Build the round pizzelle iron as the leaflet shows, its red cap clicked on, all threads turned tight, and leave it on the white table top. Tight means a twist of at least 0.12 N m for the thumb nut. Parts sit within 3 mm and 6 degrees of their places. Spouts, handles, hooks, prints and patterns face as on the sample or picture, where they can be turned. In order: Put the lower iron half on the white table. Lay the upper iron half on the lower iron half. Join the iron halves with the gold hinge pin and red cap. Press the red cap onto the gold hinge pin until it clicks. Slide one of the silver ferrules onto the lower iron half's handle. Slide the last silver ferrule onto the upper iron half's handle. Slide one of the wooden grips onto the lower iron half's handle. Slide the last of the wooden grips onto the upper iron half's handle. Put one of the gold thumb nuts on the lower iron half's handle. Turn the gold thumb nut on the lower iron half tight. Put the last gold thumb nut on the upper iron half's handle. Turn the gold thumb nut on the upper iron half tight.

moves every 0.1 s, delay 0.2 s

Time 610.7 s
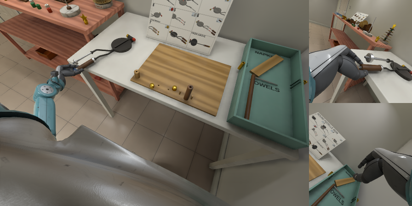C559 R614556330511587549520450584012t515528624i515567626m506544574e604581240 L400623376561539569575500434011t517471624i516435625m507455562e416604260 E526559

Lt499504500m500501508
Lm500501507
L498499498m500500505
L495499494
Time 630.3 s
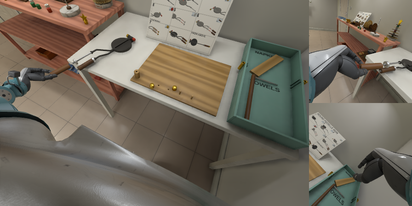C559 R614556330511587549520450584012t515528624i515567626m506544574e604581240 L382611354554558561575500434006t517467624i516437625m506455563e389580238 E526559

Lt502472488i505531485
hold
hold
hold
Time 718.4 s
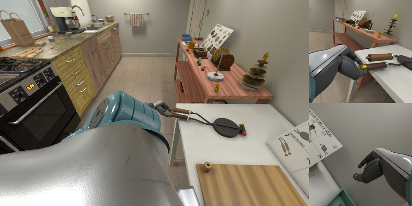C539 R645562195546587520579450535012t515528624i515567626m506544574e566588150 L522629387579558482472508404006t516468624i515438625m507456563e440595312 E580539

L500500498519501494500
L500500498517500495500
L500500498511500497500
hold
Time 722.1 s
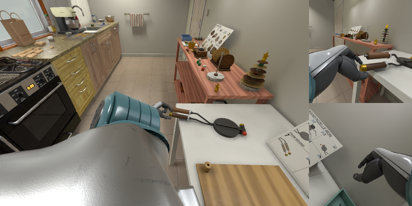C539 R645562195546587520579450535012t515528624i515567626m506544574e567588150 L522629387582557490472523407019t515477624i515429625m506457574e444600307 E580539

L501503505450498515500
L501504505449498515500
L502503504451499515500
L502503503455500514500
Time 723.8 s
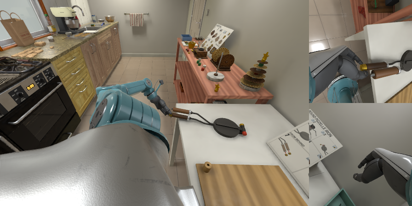C539 R645562195546587520579450535012t515528624i515567626m506544574e566588150 L523629388564525427489409459013t516473624i515433625m506457574e458572351 E580539

Lt499496500i500505500
Lt500492498i501509498
Lt502478492i504523491m500500497
Lt504465483i507535481
Lt505463481i508537479m500500497
Lt505462481i508538479m500500497
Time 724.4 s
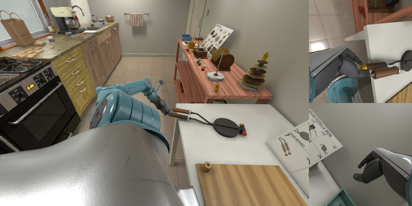C539 R645562195546587520579450535012t515528624i515567626m506544574e566588150 L523629388564525427489409459006t515469624i515438626m506456572e458572351 E580539

Lm500500497
Lm500500497
Lm500500497
hold
L500499501502500500500m500500497
L500499501504501499500
L500499501506501498500m500500497
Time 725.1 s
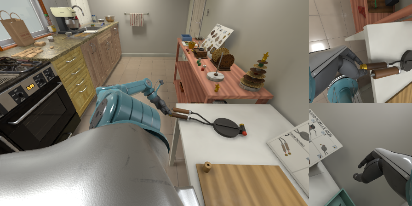C539 R645562195546587520579450535012t515528624i515567626m506544574e566588150 L523629388564525427489410459006t516468624i515439625m507456567e458572351 E580539

L500499501508500497500
L500499500510500497500
L500498500511500496500m500499499
L500498499513500496500e483500490
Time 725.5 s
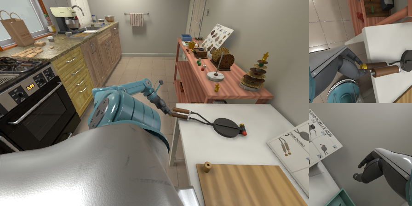C539 R645562195546587520579450535012t515528624i515567626m506544574e566588150 L523629388564530430486414450005t517468624i515438625m507456563e455572349 E580539

L500498499515500495500
L500498499516500495500t501464482
L500498499517500495500
L500498499515500495500
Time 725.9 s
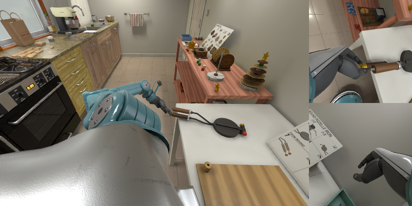C539 R645562195546587520579450535012t515528624i515567626m506544574e566588150 L523629388566541437480429433005t519466623i515437626m507455563e446573343 E580539

L500499499511500496500t499466483i508540477
L500499499508500498500
L500500500499500500500
hold
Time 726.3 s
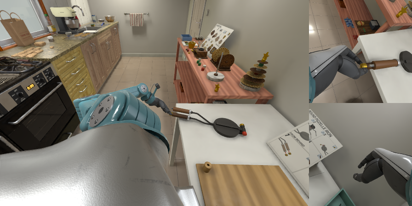C539 R645562195546587520579450535012t515528624i515567626m506544574e567588150 L523629388568547444477441422005t519466623i515437626m507455563e443576338 E580539

hold
hold
hold
L500499500505500499500t498466484
L501498500509499498500
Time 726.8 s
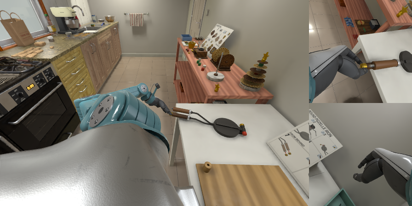C539 R645562195546587520579450535012t515528624i515567626m506544574e567588150 L523629388568546443477439424005t519466623i515437626m507455563e443576339 E580539

L501498499509499498500
L500498499508500498500
Lt497467483i509542476
hold
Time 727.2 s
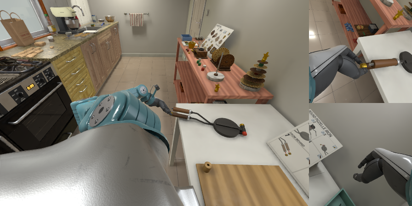C539 R645562195546587520579450535012t515528624i515567626m506544574e567588150 L523629388569550448476449418004t519465623i515436626m507455563e441577335 E580539

hold
Lt497483493i504523491
Lt501500500i500501500
Lt500501500i500499500
Lt500502500i500499500
Lt500502500i500500499
Lt500503500i500499499
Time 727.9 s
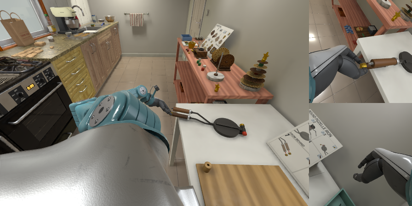C539 R645562195546587520579450535012t515528624i515567626m506544574e567588150 L523629388570551449476450417007t519466623i514433627m507455563e440577335 E580539

Lt498509501i500495499m500501504
Lt497509501i501495499m500501506
Lt497507501i501498500m500500506
Lm499500506
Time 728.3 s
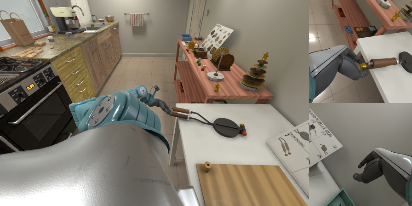C539 R645562195546587520579450535012t515528624i515567626m506544574e566588150 L523628388570551449476450417016t518474624i515428625m507456566e440577335 E580539

Li500502500m499500506
L500500500t499500500
Lt499500500m500500502
hold
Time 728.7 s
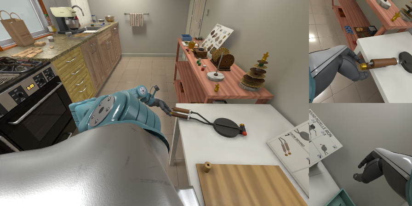C539 R645562195546587520579450535012t515528624i515567626m506544574e566588150 L523629388570551449476450417019t516477624i515428626m506456573e440577335 E580539

L500500500501500500500m500500501
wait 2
E498501
E482506
E453516
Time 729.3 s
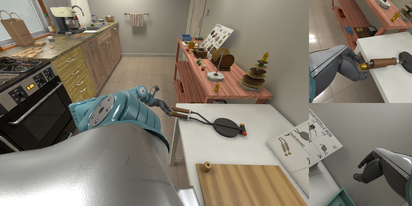C539 R645562195546587520579450535012t515528624i515567626m506544574e566588150 L523629388570551450476451416019t515477624i515429625m506457574e440577335 E580539

E420527
E394535
E383538
E390536
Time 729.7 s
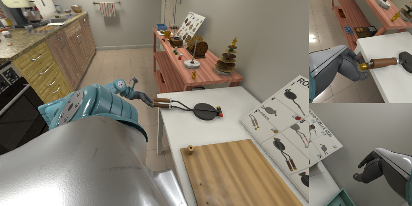C543 R649561229540587530570450552012t515528624i515567626m506544574e583586168 L487627390579551467495451413019t515477624i515429625m506457574e418576319 E567543

E414528
E449517
hold
hold
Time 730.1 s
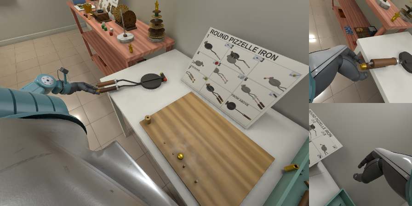C551 R635558296523587544540450577012t515528624i515567626m506544574e602584212 L418624370586551505534451420019t515477624i515429625m506457574e387573276 E541551

hold
hold
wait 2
L492499497t500504500i500497500
L485495494500501500500t500509500i500491500
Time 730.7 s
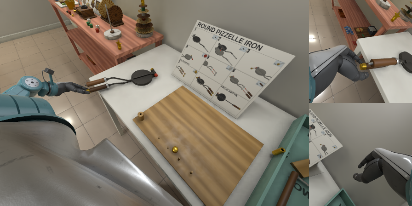C552 R631558303521587545536450579012t515528624i515567626m506544574e603583217 L411624366585551509537451421019t515477624i515429625m506457574e385573271 E538552

L484485492501506499500t500512500i500489500
L487473492503513499500
L497462494505521499500
L508456494506527499500
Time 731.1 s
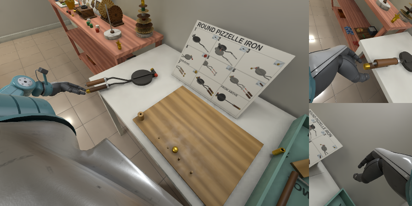C552 R631558303521587545536450579012t515528624i515567626m506544574e603583217 L407621364586551506535451420031t515485624i515421626m506456574e385572270 E538552

L517461493509529499500
L522470490511528497500
L526479487512527496500e502501511
L528485485513526495500e503503509
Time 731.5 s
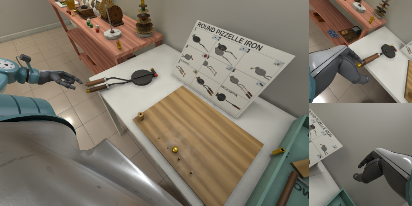C552 R631558303521587545536450579012t515528624i515567626m506544574e603583217 L410603359583551477498461408037t515489624i515417625m506456574e384568277 E538552

L530490484514526495500e504506508
L531492484515525494500
L533495483515525494500
L534497482515525494500
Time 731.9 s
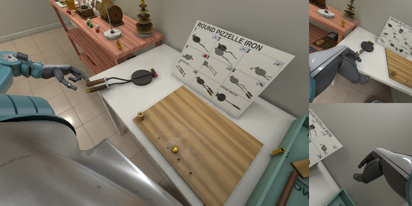C552 R631558303521587545536450579012t515528624i515567626m506544574e603583217 L420597353575552459465479409037t515489624i515417625m506456574e385569280 E538552

L534498480515525494500
L534499480515524493500
L534499481515524493500
L535499481516524493500e508507511
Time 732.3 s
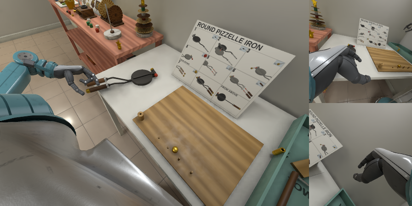C552 R631558303521587545536450579012t515528624i515567626m506544574e603583217 L436596343560558445430505429037t515489624i515417625m506456574e389575284 E538552

L535499480516524493500e507505512
L534499479516524493500
L534499479515524494500
L535499480515524494500
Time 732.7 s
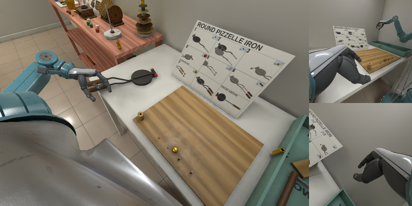C552 R631558303521587545536450579012t515528624i515567626m506544574e603583217 L448596336547565440413524457037t515489624i515417625m506456574e391578287 E538552

L535500480515524493500
L534500479516524493500
L533500479515524493500
L533501479515524492500
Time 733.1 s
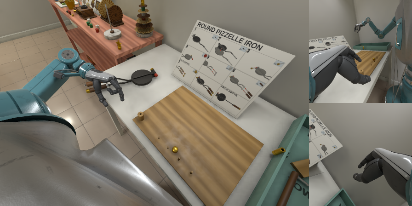C552 R631558303521587545536450579012t515528624i515567626m506544574e603583217 L463596327532575442407538497037t515489624i515417625m506456574e396580294 E538552

L532503480515524492500
L532504480514524492500
L531504480514524491500
L531505480514525491500
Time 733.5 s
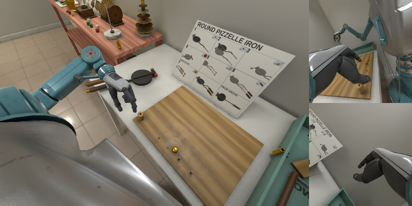C552 R631558303521587545536450579012t515528624i515567626m506544574e603583217 L476597318521584451418543539037t515489624i515417625m506456574e403583303 E538552

L530506480514525491500
L530507481513524491500e532506519
L529508481512524491500e530501520
L528510481512525490500e530498520
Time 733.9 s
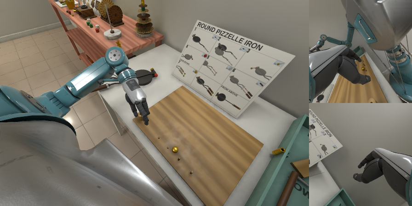C552 R631558303521587545536450579012t515528624i515567626m506544574e603583217 L489600310516591463445540573037t515489624i515417625m506456574e416587312 E538552

L527511482512525490500e533500516
L527512482512525490500e535500514
L527512482511525490500e535497515
L526512482511525490500e535497513
